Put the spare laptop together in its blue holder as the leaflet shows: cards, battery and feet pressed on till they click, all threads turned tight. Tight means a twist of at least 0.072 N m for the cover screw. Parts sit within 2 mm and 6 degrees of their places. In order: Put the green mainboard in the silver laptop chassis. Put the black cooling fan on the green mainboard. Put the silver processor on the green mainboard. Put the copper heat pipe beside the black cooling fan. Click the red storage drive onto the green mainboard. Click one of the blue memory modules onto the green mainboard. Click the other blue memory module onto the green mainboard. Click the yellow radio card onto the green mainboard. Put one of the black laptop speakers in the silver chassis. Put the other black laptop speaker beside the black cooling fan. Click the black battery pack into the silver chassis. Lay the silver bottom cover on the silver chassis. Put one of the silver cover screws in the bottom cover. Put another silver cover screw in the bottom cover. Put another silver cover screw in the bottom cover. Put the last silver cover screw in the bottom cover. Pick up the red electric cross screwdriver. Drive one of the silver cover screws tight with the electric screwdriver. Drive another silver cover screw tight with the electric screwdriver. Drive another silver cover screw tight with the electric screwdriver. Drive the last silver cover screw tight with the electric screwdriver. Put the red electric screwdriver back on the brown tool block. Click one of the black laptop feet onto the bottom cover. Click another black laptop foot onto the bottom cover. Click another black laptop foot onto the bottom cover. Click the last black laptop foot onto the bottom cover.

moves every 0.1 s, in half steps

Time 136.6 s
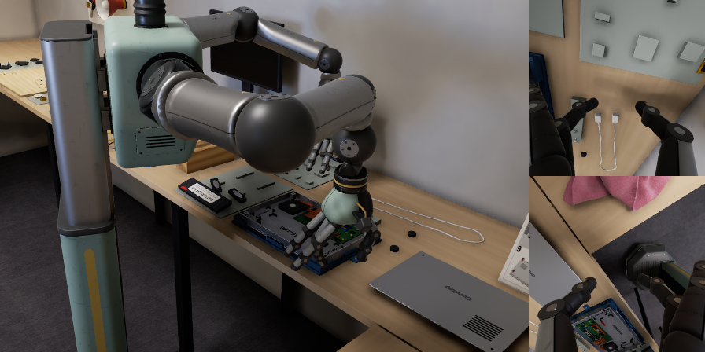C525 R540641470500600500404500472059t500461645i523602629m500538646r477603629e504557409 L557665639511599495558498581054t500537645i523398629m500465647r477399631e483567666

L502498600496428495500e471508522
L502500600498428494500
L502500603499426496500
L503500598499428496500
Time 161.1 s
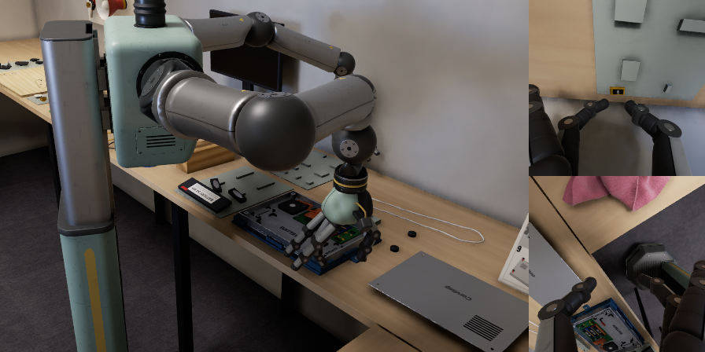C525 R540641470500600500404500472059t500461645i523602629m500538646r477603629e504556409 L573671676514598514432499573022t500521645i523397629m500481647r477397629e494569655

L501518502
L505530504
L506534505
L504530505500498500500
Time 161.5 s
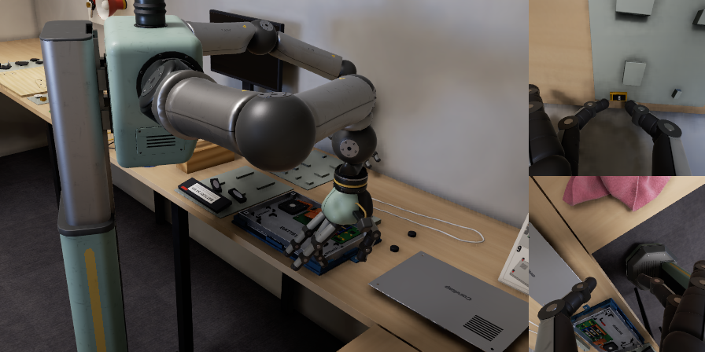C525 R540641470500600500404500472059t500461645i523602629m500538646r477603629e504556409 L574677677514598514432499573022t500521645i523397629m500481647r477397629e497574652

L502520503
L501512502
L497510502
L497508502
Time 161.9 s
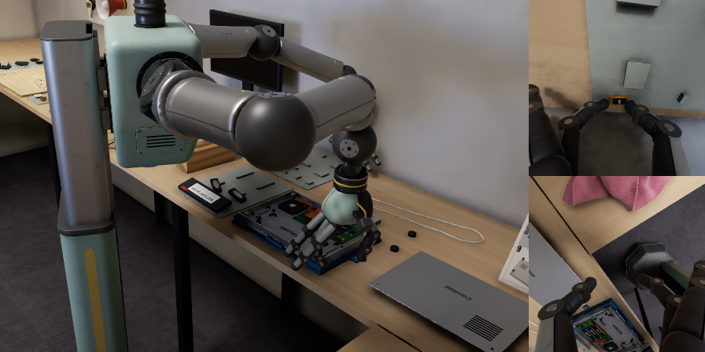C525 R540641470500600500404500472059t500461645i523602629m500538646r477603629e504556409 L575681677514598514431499573022t500521645i523397629m500481647r477397629e498577650

L497504500
hold
L497498500
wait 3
Lt500497500m500504500
